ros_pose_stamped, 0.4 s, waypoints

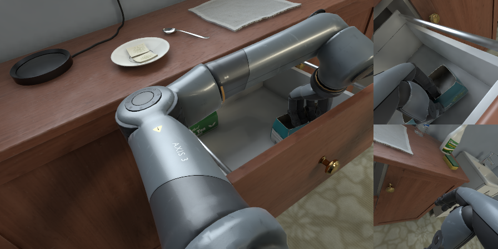R 676 -70 268, 0 0 -100, 100 0 0, 96, tips 17 -13 122, 29 106 123, 6 107 125, -18 107 121. L 560 96 67, -17 -12 -98, -87 -45 21, 2, tips 17 -35 124, 24 -54 125, 6 -53 125, -13 -53 121. Camera 64 254 519, 71 22 -67, 18 -97 -13
right_pose: {position: {x: 0.6760, y: -0.0696, z: 0.2685}, orientation: {x: -0.707, y: -0.707, z: 0.000, w: 0.000}}
right_gripper: {position: 0.0960}
right_thumb: {thumb_x: 0.0168, thumb_y: -0.0127, thumb_z: 0.1219}
right_index: {index_x: 0.0291, index_y: 0.1060, index_z: 0.1235}
right_middle: {middle_x: 0.0056, middle_y: 0.1070, middle_z: 0.1246}
right_ring: {ring_x: -0.0180, ring_y: 0.1068, ring_z: 0.1211}
left_pose: {position: {x: 0.5603, y: 0.0957, z: 0.0671}, orientation: {x: 0.851, y: -0.515, z: -0.044, w: 0.096}}
left_gripper: {position: 0.0017}
left_thumb: {thumb_x: 0.0167, thumb_y: -0.0355, thumb_z: 0.1235}
left_index: {index_x: 0.0241, index_y: -0.0541, index_z: 0.1254}
left_middle: {middle_x: 0.0056, middle_y: -0.0533, middle_z: 0.1248}
left_ring: {ring_x: -0.0131, ring_y: -0.0534, ring_z: 0.1212}

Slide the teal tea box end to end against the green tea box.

right_pose: {position: {x: 0.6760, y: -0.0695, z: 0.2684}, orientation: {x: -0.707, y: -0.707, z: 0.000, w: 0.000}}
left_pose: {position: {x: 0.5690, y: 0.1088, z: 0.0678}, orientation: {x: 0.855, y: -0.510, z: -0.040, w: 0.086}}
left_gripper: {position: 0.0000}
left_thumb: {thumb_x: 0.0177, thumb_y: -0.0451, thumb_z: 0.1202}
left_index: {index_x: 0.0241, index_y: -0.0482, index_z: 0.1230}
left_middle: {middle_x: 0.0056, middle_y: -0.0517, middle_z: 0.1240}
left_ring: {ring_x: -0.0131, ring_y: -0.0477, ring_z: 0.1212}
